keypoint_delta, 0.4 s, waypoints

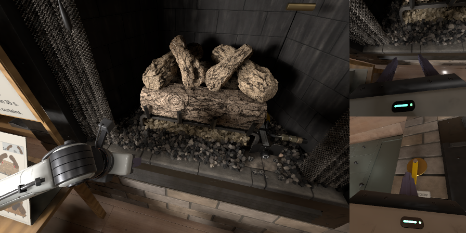R 718 390 131, 41 68 61, -83 0 56, 0. L -161 453 311, 6 81 59, 100 0 -10, 73. Base. Head 6 40. Camera 1067, 0 64 76, 100 0 0

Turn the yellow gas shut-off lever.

R482483473502499500494499505 L500500500 B500500500
